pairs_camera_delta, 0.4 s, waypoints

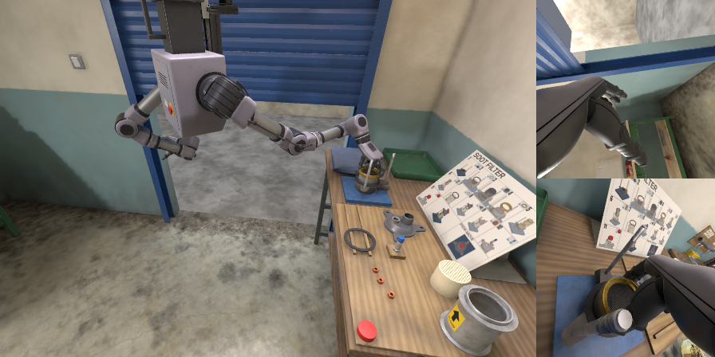R 465 -36 1123, -1 84 54, 67 41 -62, 82, tips 15 0 125, 25 98 127, 5 97 125, -12 43 56, -28 40 51. L -605 -152 1421, -85 52 8, 33 64 -69, 96, tips 15 12 123, 26 -105 124, 5 -106 125, -16 -106 122, -40 -102 103. Base. Camera 1543, 1 -84 -54

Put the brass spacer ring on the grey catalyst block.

R: position x=+0 y=+0 z=+0 grip=-19 thumb thumb_x=+0 thumb_y=+8 thumb_z=+0 index index_x=+0 index_y=-2 index_z=+0 middle middle_x=+0 middle_y=-6 middle_z=+0 ring ring_x=+0 ring_y=+0 ring_z=+0 little little_x=+0 little_y=-1 little_z=+0 | L: position x=+0 y=+0 z=+0 thumb thumb_x=+0 thumb_y=+0 thumb_z=+0 | base forward=+0 left=+0 turn_left=+0.0
